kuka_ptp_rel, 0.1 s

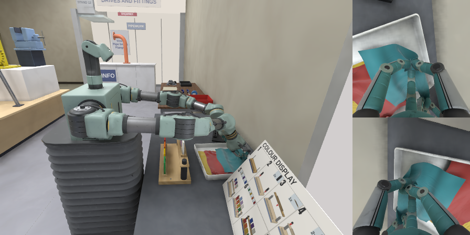R joints 88 8 -104 48 -124 67 51, 761 -91 84, 50 -2 -86, -81 35 -48, 10, tips 0 -7 142, -19 -10 133, -8 7 142. L joints 85 4 -96 42 -127 68 38, 766 64 84, 50 -2 -86, 85 21 49, 3, tips 0 10 146, 6 -5 144, -9 -5 144. Torso joints 340. Base. Camera 331 -830 617, 9 93 -37, 100 -9 1

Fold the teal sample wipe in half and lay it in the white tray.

R: PTP_REL {A1 -0.17, A2 0.23, A3 -0.16, A4 0.58, A5 0.19, A6 0.26, A7 -0.43}
R: GRIP(0.0)
L: PTP_REL {A1 -0.15, A2 -0.09, A3 -0.46, A4 0.40, A5 -0.25, A6 0.49, A7 0.30}
L: GRIP(0.0)
